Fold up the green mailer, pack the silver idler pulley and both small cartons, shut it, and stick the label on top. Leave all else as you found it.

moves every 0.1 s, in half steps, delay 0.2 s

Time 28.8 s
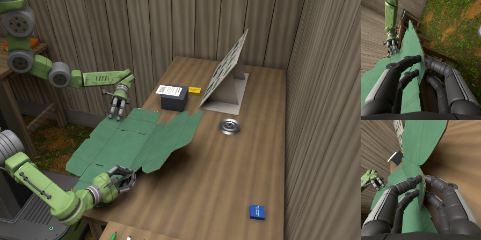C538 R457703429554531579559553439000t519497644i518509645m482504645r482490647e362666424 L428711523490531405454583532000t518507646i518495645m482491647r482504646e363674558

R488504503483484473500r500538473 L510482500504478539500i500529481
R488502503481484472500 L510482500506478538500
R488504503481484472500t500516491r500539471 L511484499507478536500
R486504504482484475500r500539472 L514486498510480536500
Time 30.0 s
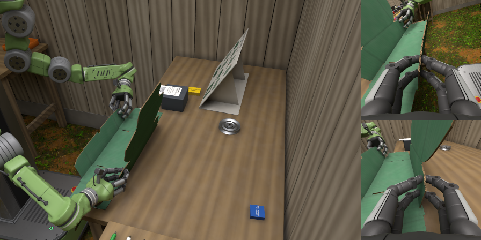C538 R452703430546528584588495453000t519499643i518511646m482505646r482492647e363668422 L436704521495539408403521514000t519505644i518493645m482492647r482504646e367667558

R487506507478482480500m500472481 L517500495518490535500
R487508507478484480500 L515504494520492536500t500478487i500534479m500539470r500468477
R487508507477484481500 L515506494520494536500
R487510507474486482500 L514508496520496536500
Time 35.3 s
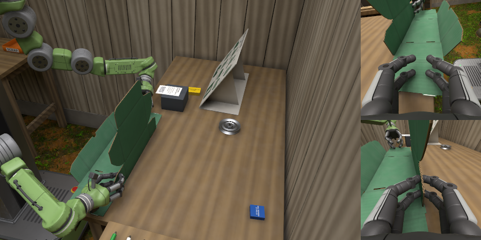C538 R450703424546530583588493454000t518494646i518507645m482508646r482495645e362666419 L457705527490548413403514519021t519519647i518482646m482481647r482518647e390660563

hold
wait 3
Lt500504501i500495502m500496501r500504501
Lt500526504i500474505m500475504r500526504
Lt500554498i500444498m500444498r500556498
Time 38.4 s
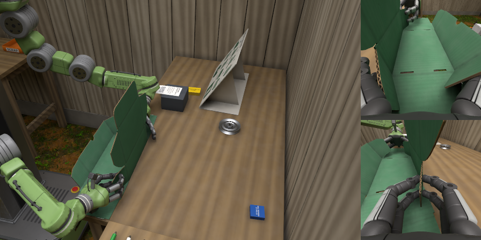C538 R449703424546531583588493453000t518495646i518509646m482508645r482494645e362666419 L452709493473543414405501530126t518601627i518398629m482405633r482595633e394661549

L501498496t501494505m500506504r500495503
L501498496t501494504i500501501r500496502
L500498497500498500500t501494504
L500498497m500502501
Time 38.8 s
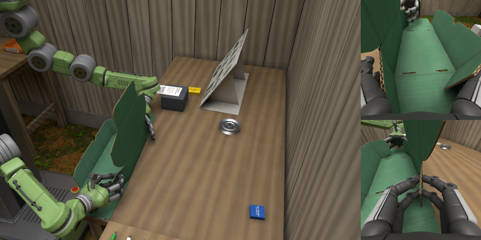C538 R449703424546531583588493453000t518494646i518509646m482508645r482494645e362666419 L453708492473543414405500530126t518599629i518404633m482410637r482592636e395661549

L500500497
Li500500499
Li500504502
hold
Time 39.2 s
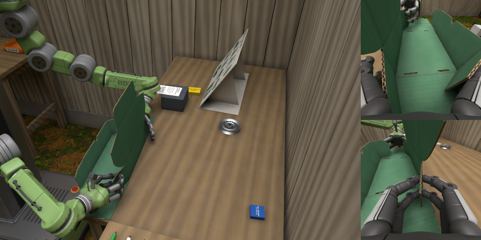C538 R449703424546531583588493453000t518494646i518509646m482508645r482494645e362666419 L453708492473542414405501531126t518598629i518404633m482412638r482591637e395660549

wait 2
Li500501501
hold
R497500507 L496500499
R495500509502498501500 L490500500500496500500t500496503
R493500509 L486498502500494500500
R493502509500496500500 L485498503
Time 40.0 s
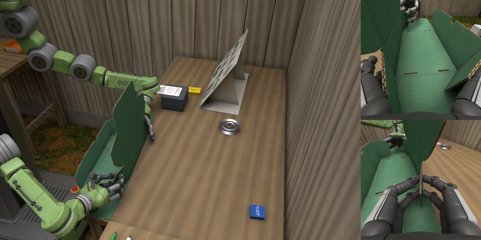C538 R449703424546530583588493454000t518494646i518508646m482508645r482495645e362666419 L452709492473542414405500530126t518598629i518408636m482412638r482591637e395661549

hold
L496500502500496500500t501492507i500505503m500505502r500494503
Lt501492506
Ri500487494m500485493r500516491 Li500505502r500495502
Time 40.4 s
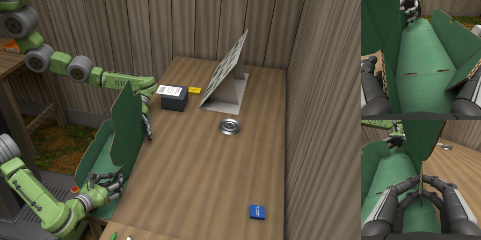C538 R448703424545530584589493455000t518494646i518508646m482508645r482495645e362666419 L450708492474542413404500529126t518597630i518408636m482413638r482590637e391662549

hold
Li500501500m500501500
Li500499499
L500498503t500494504i500500501
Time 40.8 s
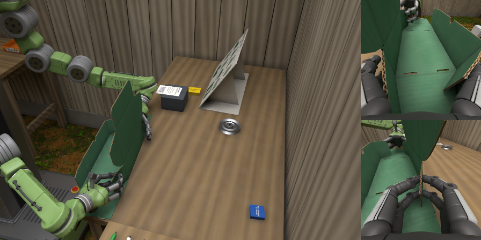C538 R449703424545530584589493455000t518494646i518508646m482508645r482495645e362666419 L450709493474542413404500529126t518596632i518413638m482417640r482586639e392662549

Ri500487495r500515492 L503498510
Rt500504498i500494498m500493497r500508497 L503500510i500501500
Rt500499500i500500501m500500501r500501500 L502500507t500493505i500504501m500503502r500496502
Ri500501500m500501500r500499500 Lt500493505
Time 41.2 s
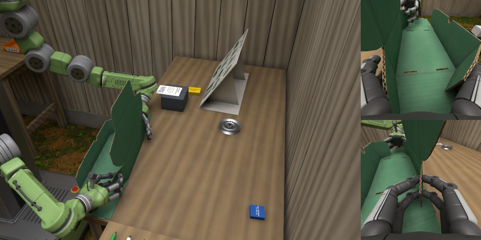C538 R449703424545530584589493455000t518494646i518509646m482508645r482494645e362666419 L451708494475542413404500528126t518593633i518413639m482417640r482585639e392662550

R498500506t500498500i500501500m500501500r500498500
R498500506t500498500i500501499m500502499r500498499 Lt500494504i500502501m500503502r500496502
Rt500496500i500502499m500503499r500497500 Lt500494504
Rt500489500i500510499m500511500r500490500 Li500503502
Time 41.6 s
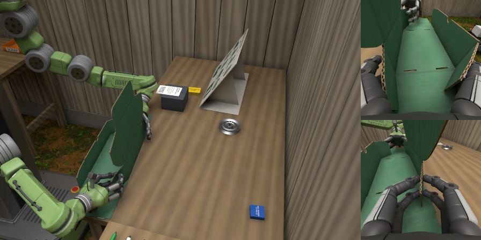C538 R448704425545530584589493455003t518492646i518511646m482511646r482493645e362666420 L451709494475542413404500528126t518590636i518417639m482420642r482583640e392662550

Ri500512500m500513501r500489501 Lt500494503m500502501r500497502
Rt500492500i500512500m500513501r500491501 Li500503502m500502501
Ri500504501m500507501r500495501 Lt500495503
R494498488t500498501i500499501m500500501 Lt500493505i500505503m500505503r500495503
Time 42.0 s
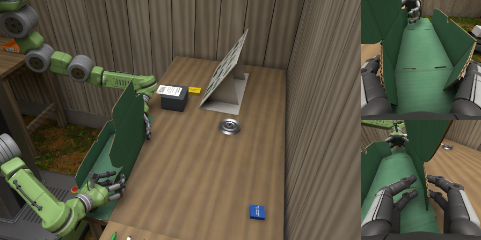C538 R448704425545530584589493455024t518482646i518522646m482523646r482483646e362666420 L451708494475542413404500528126t518588637i518419641m482422643r482580642e392662550

R489496466m500495501
R483494448 Lt500492505i500505503m500505503r500494503
R481494444t500499500i500500499m500497500r500498501 Lt500487507i500510505m500511505r500490505
R477486458490498503500t500493500i500506500m500505500r500492501 Lm500511505r500490505
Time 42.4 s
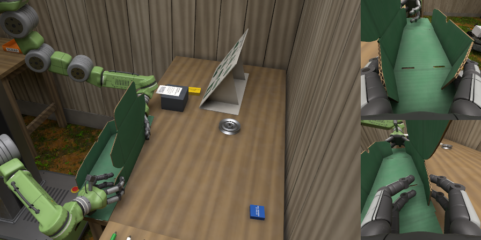C538 R447703419545530584589493455026t518480647i518522647m482522647r482481646e363664416 L451708494475542413404500528126t518585640i518423644m482426645r482577644e392662550

R469468481475498506500t500490500i500510500m500509500r500489501 Lm500512505
R463454501465498508500i500508500r500490500 Lt500492504i500504502m500509503r500493503
R461450507463498508500e466510539 Li500500501m500507502r500496502
R461452510461496510500e474504536 Lt500494503i500499500m500505502r500498501
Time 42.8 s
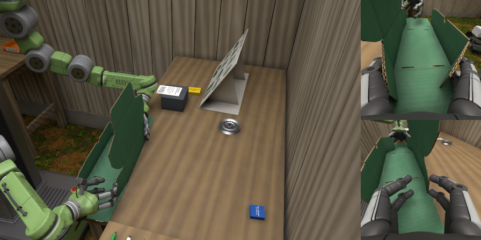C538 R441699414543543579590490457042t518471647i518529647m482528647r482472647e358663417 L451708494475542413404500528126t519581643i518427646m482428647r482574646e392662550

R464456513461496510500 Lm500503501r500499500e497508500
R467462525463496508500 Lt500495502
R469472539463496508500 Li500499500m500502501r500499500
R472478554463494508500 Lm500501501r500500501
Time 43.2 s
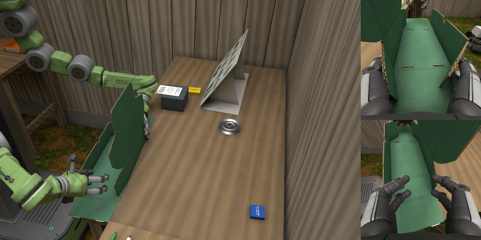C538 R433690416538566565591485462045t518470647i518531647m482530647r482469647e353664425 L451708494475542413404500528126t519581643i518425646m482427647r482574646e392662550

R475484567463494508500
R477488574461496510500 Lm500501500r500501500
R477488574461496510500
R475488572463496508500
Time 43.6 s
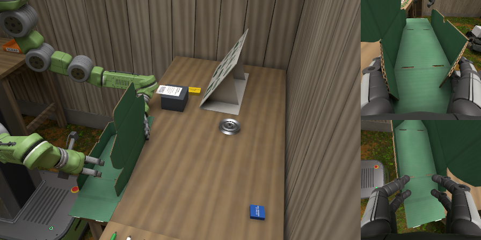C538 R428687428532583545593481469045t518470647i518531647m482530647r482469647e347665437 L451708494475542413404500528126t519581643i518424646m482427647r482574647e392662550

R475488572464496510500
R477490574464496510500e475484547 Le497506500
R478490572463496508500e475474544 Le497508500
R477488571463496508500
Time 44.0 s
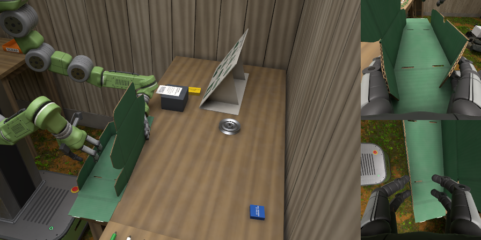C538 R423685442526594521595479477045t518470647i518531647m482530647r482469647e342664447 L451708494475542413404500528126t519581643i518424646m482427647r482574646e392662550

R475488572463498508500
R480492553472498506500 Lt500496502
R490496525
hold
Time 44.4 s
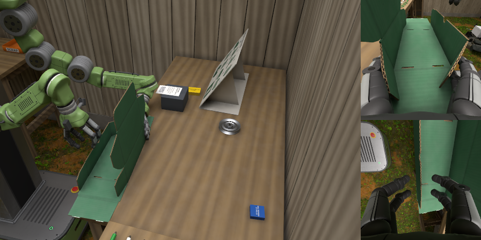C538 R419683455521598497596479484045t518470647i518531647m482530647r482469647e339661455 L451708494475542413404500528126t519581643i518424646m482427647r482574646e392663550

hold
R498500499500500500500
hold
R501504498t500504500i500497500m500495500r500504500
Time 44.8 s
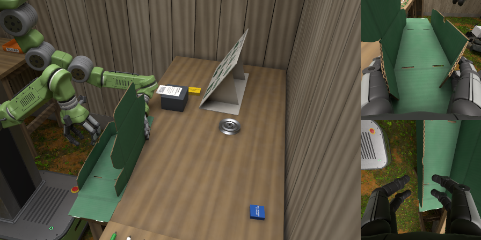C538 R418683455520598497597479484045t518470647i518531647m482530647r482469647e339660455 L451708494475542413404500528126t519581643i518424646m482427647r482575646e392663550

R511522493500504500500t500506500i500495500m500494500r500506500
R518540487500506500500t500508500i500492500m500491500r500509500e507514498 Le497506500
R514550488t500511500i500488500m500492500r500512500
R506550492500502500500t500506500i500489500m500493500r500506500
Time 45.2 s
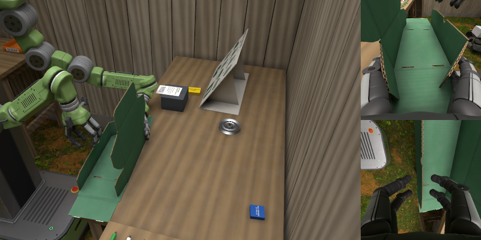C538 R420688454520598496596480482035t518475647i518527647m482525647r482474647e340662455 L451708494475542413404500528126t519581643i518424646m482427647r482575646e392663550

R501550498t500506500i500495500m500493500r500506500
R498544499t500502499i500498499m500496499r500503499
R498526499t500507498i500493498m500490497r500510497
Rt500501500i500498500m500499500r500502500
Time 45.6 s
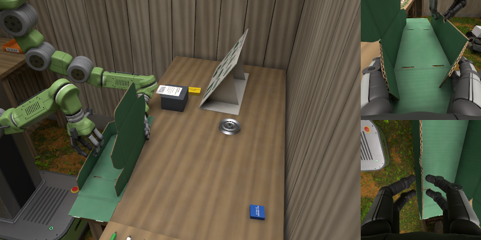C538 R422697453519598496596480481019t518483647i518518647m482518647r482482647e339666454 L451708494475542413404500528126t519581643i518424646m482427647r482575646e392663550

hold
Rt500501501i500500501m500499501r500500501
Rt500504500i500496500m500495500r500504500
Rt500505500r500505500
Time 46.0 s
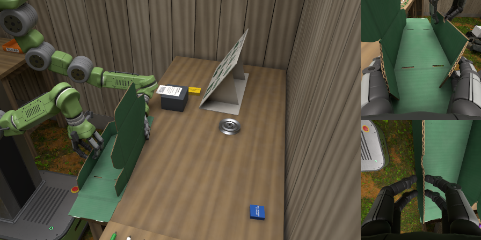C538 R422699453520598496596480481014t518485647i518515646m482515647r482485647e338667454 L451708494475542413404500528126t519581643i518424646m482427647r482575646e392663550

Rt500505500i500495500m500495500r500505500
Rt500505500i500496500m500495500r500505500
Rt500505500i500496500m500495500r500505500
Rt500500499i500495500m500499500r500505500
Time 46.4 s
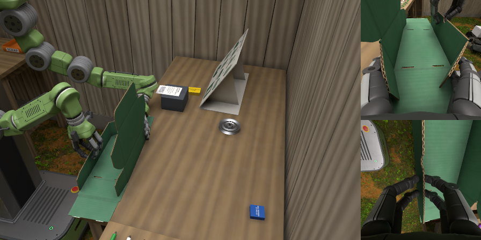C538 R422699453520598496596480481003t518491647i518510646m482509647r482491647e338667454 L451708494475542413404500528126t519581643i518424646m482427647r482575646e392663550

Rt500501499i500499500m500498499r500501499
Rt500510495i500488494m500485493r500513493
Rt500518491i500477487m500473485r500524486
Rt500523487i500470480m500467479r500531480
Rt500522488i500471481r500530481
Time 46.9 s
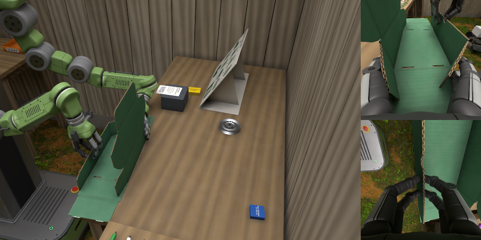C538 R422699453520598496596480481000t518494646i518507646m482507647r482494646e338667454 L451708494475542413404500528126t519581643i518424646m482427647r482575646e392663550

Ri500471482r500529482
Rt500520489
R501498498
hold
R498500499
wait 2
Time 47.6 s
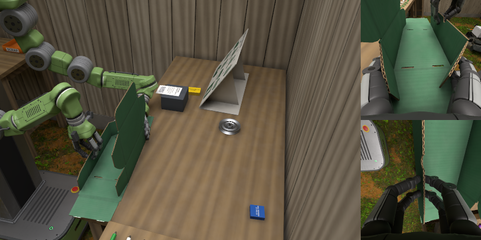C538 R422699453520598496596480481000t518494646i518507646m482507647r482494645e338667454 L451708494475542413404500527126t519581643i518424646m482427647r482575646e392663550

hold
R498498503500502500500t500517491i500474485m500472483r500524486 L496504499t500498501i500500499m500501500
R495498506500504500500t500515492i500477487m500475485r500521488 L494504498498500499500t500501500i500499500m500499500
R494498508501506498500t500514493i500479489m500477487r500519490 Lt500501499i500499499r500501499
R494500511501506498500t500513494i500481490m500478488r500518491 L493504497t500501499i500498499m500498499r500502499
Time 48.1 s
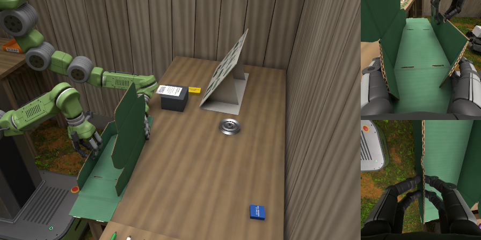C538 R421699453519598495596480480000t518494646i518507646m482507647r482494645e338667455 L451708494475542413404500528126t519582643i518423645m482426646r482575646e392663550

R496500512500506500500t500512495i500482491m500479489r500516492 L494506495498498499500t500501499i500498499m500498499r500503499
R496500512500506500500i500483491m500480489 L494506495497498500500t500499500i500499500m500500499r500501500
R497498513t500512495i500484492m500480490r500515493 Lt500503497i500495497m500493496r500506496
R496500515501504498500t500511495m500481490 L494504495497500500500t500506494i500489492m500487491r500511492
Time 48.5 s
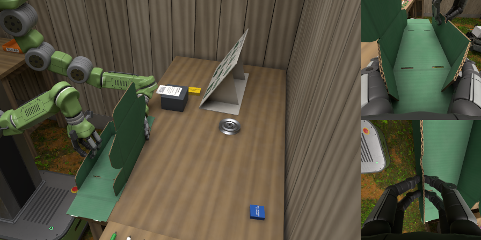C538 R420699455519598495595480477000t518493646i518507646m482508647r482494646e337667455 L450708494475541412404500527126t519585641i518420644m482424645r482578645e391664550

R494500513501506498500 L494504495t500510491i500484488m500482487r500517487
R494500511500506500500i500485492 L492504494497498500500t500499500i500495496m500497498r500507495
Rr500515493 L492502488t500501499i500495495m500498499r500505496
Rm500482491 L491500480497500500500t500498502i500496497m500502502r500498502
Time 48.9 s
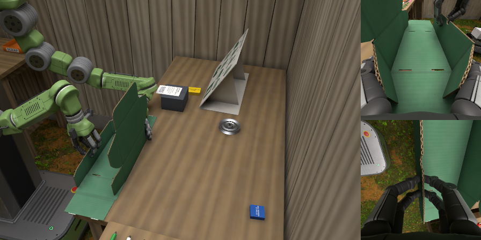C538 R420699456520598494594480474000t518493646i518507646m482508647r482494646e336667455 L450709493475540412404500528126t519592634i518409636m482411636r482590636e391664550

L493498479t500497502i500503502m500503501r500495503
L495498483497500500500t500494504i500508505m500506503r500492505
Li500510506
L498498496m500508504r500495503
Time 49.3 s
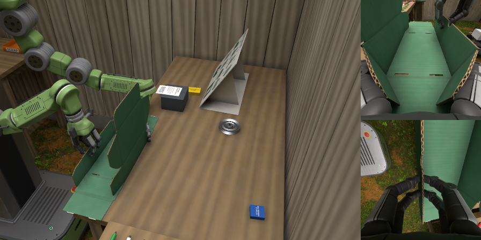C538 R419699457519598494594480473000t518493646i518507646m482507647r482494646e336667455 L449709490475538411404500527126t519589637i518408635m482412637r482588637e390665549

L498498499r500497501
L498498499m500508504r500496502
L500498500i500506503m500509504r500494502
Lt500498501i500507503m500510505r500493503
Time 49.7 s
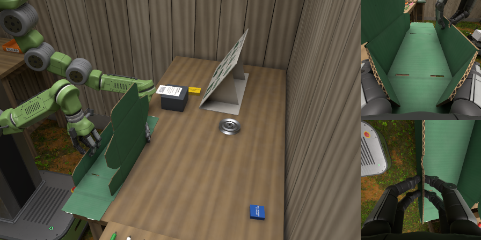C538 R419699457519598494594480473000t518494646i518508646m482507647r482493646e336667455 L449709489475537411404500527126t519586639i518413638m482414639r482584640e390665549

L500498500t500497501i500507503m500511505r500491503
Li500507504m500513506r500490505
Lt500496502i500508504m500514506r500487505
L497498500500502500500i500508504m500515506r500486506
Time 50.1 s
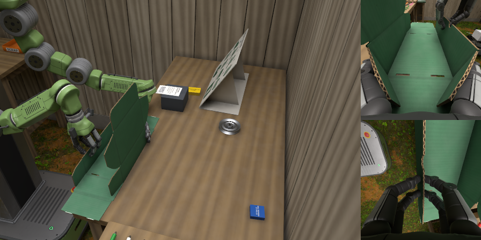C538 R419699457519598494594480473000t518494646i518508646m482507647r482494646e336667455 L450709490475537411404500527126t519585639i518415638m482416639r482583640e390665549

Lr500485506
Lr500484506
Lm500515506
Li500506503
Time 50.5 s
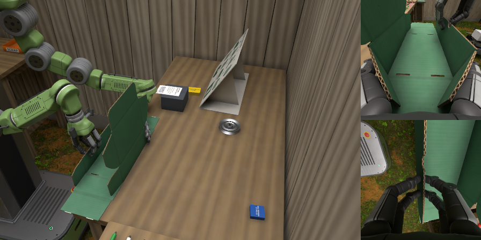C538 R419699457519598494594480473000t518494646i518508646m482507647r482494646e336667455 L449708490475537411404500527126t519584640i518416639m482416640r482583640e391665549

Rt500505498i500491496m500491496r500508497 Lr500483506
Rt500499500i500499500m500499500r500501500 Lm500516506
Ri500501500m500501500r500499500 Lr500482507
Rt500498500i500501500m500501500r500498500
Rt500498500i500501500m500501500r500498500
Rt500497500i500502499m500502499r500497500 Li500505502r500481507
Rt500491500i500509499m500509499r500491500
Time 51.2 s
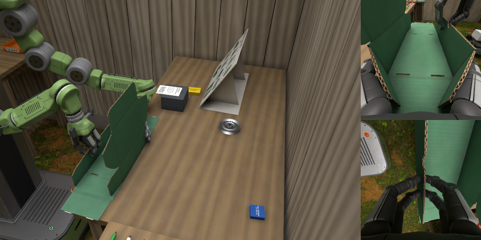C538 R419699457519598494594480473003t518492646i518511647m482510647r482492646e336667455 L449708490475537411404500527126t519583640i518416639m482416640r482583640e391665549

Rt500490500i500511500m500510499r500489500 Lm500516506
Rt500491500i500509500r500491500 Lm500517506
Ri500503500m500504500
Li500504502
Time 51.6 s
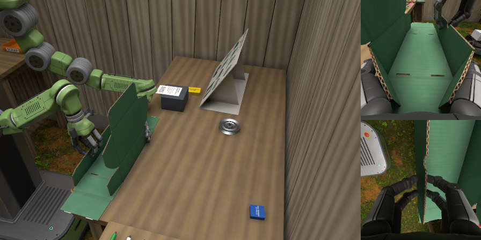C538 R419699457519598494594480473020t518483646i518519646m482517646r482483646e336667455 L449708490474537411404500528126t519583640i518417639m482417640r482583640e391664549

Ri500499500 Lr500482506
R497480500t500497500i500502500m500503500r500497500 Lm500517507r500482507
R496450499500502500500
R495430491504504498500t500494500i500506500m500506500r500494500 Lm500518507r500483507
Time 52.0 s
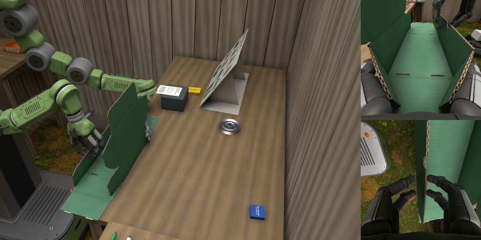C538 R419698457519598494594480473025t518480646i518520646m482520646r482480647e336666455 L449708490474537411404500528126t519583640i518416639m482417640r482583640e391664549

R493432477512502497500t500494500i500506500m500506500r500494500 Lr500481507
R492452458522500497500m500505500r500495500 Li500503502
R492474443532498495500e500492474
R491492434538496494500e501506483 Le503494500
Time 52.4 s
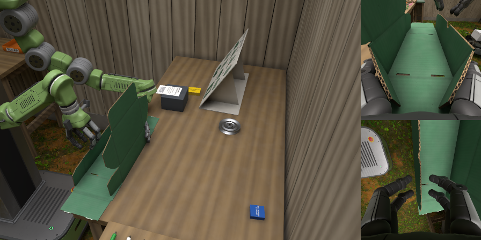C538 R419686453521598502594481470038t518473646i518526646m482526646r482474647e337659454 L449708490474537411404500528126t519582640i518416639m482417640r482583640e391664549

R492498433541496494500e505502468 Lm500519507e503494500
R495496432541496494500e510494465 L498500499m500518507e503498500
R492500433539496496500 Lm500519507r500482506
R492498433538496494500 Lr500483506
